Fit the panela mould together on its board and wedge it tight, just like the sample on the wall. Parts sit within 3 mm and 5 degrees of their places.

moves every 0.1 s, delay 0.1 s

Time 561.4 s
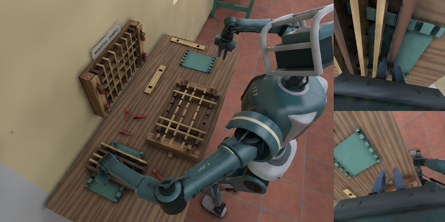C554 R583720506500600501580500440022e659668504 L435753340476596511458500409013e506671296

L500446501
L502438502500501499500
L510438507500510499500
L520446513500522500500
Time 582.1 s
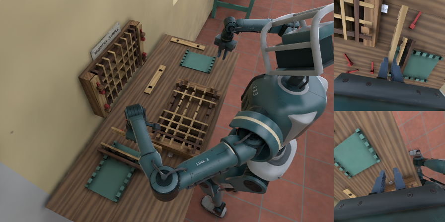C554 R583720506500600501580500440022e659668504 L475726374499600500460500408009e502666303

L551500545
L551500545
L551500545
L551500545500499499500e490502549
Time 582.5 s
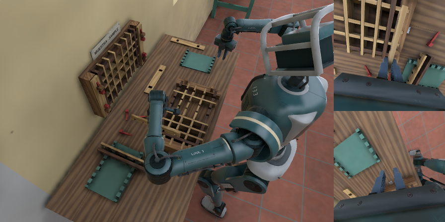C554 R583720506500600501580500440022e659668504 L496726393499600501460500408009e497666316

L551500544e492499551
L550500544e496500555
L550500545
L551499546500499500500
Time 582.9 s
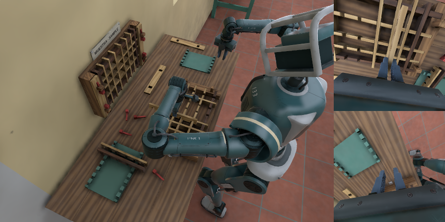C554 R583720506500600501580500440022e659669504 L517726411500600500461500408009e494667337

L549503543
L539512534
L528522525
L515529513
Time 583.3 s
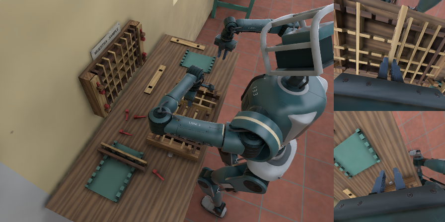C554 R583720506500600501580500440022e659668504 L535730427499600500461499408009e497669361

L506530505
L501519501
L499507500
hold
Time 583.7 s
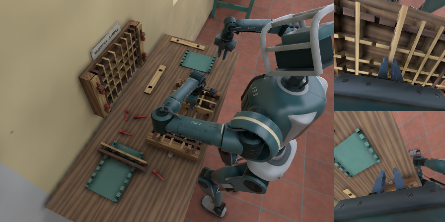C554 R583720506500600501580500440022e659668504 L538739430500600500461500408009e500675366

hold
L500503500
L500505500
L500508500
L500509500
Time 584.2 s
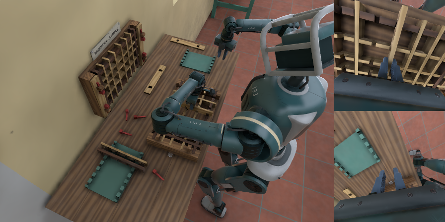C554 R583720506500600501580500440022e659668504 L538740430500600500461500408009e500676366

L500509500
L500509500
L499508500
L499507500
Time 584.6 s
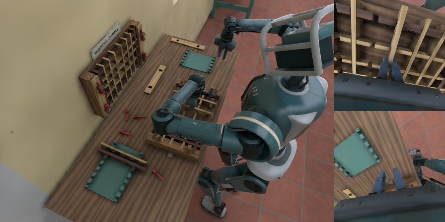C554 R583720506500600501580500440022e659668504 L538744430500600500461500408009e500678366

L500505500
L501504499
L500505499
L500507500
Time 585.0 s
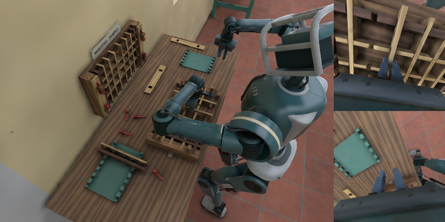C554 R583720506500600501580500440022e659668504 L538746430500600500461500408009e501679366

L500509500
L500508500
L500505500
hold
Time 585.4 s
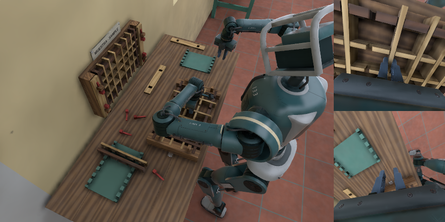C554 R583720506500600501580500440022e659668504 L538750430500600500461500408009e501681366

hold
L500501500500500500510
L500501500500500500509
hold
hold
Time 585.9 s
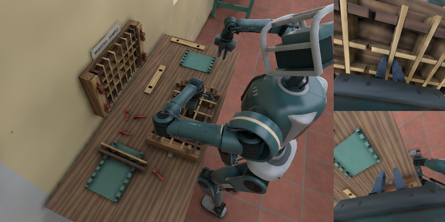C554 R583720506500600501580500440022e659668504 L538750430499600500461500408019e501681366

hold
hold
L500485500
L498470499
L488460492
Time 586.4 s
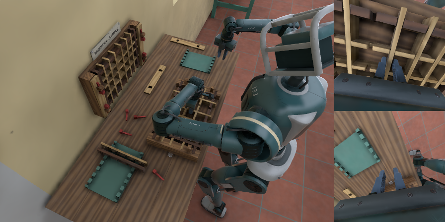C554 R583720506500600501580500440022e659668504 L538746430499600501461500408018e501680366

L475460482500500500506
L461473472e486480459
L451489466e488486451
L447499463
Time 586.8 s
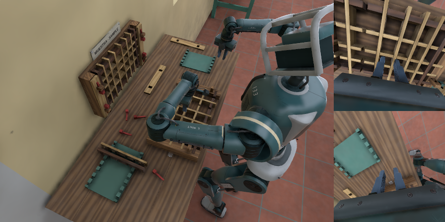C554 R583720506500600501580500440022e659668504 L526733422499600501461500408024e496671356

L447500463500501500500
L447500463
L447500463
L447501463
